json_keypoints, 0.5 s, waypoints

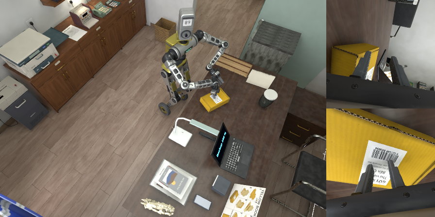R 539 -24 853, 23 7 -97, -29 96 0, 30. L 495 128 893, 94 -7 -34, 33 -9 94, 40. Base. Camera 982 -1203 2540, -36 36 -86, 70 71 0
{"right": {"points": [511.0, -32.1, 969.6, 546.3, -47.7, 853.2, 531.9, 0.2, 853.2]}, "left": {"points": [382.1, 135.8, 933.8, 504.7, 124.8, 921.7, 484.9, 130.2, 865.3]}, "base": [0.0, 0.0, 0.000]}

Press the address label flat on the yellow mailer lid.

{"right": {"points": [482.7, -25.2, 960.9, 517.8, -39.9, 844.4, 503.0, 7.9, 844.6]}, "left": {"points": [381.7, 135.2, 934.0, 504.3, 124.3, 921.8, 484.5, 129.7, 865.4]}}
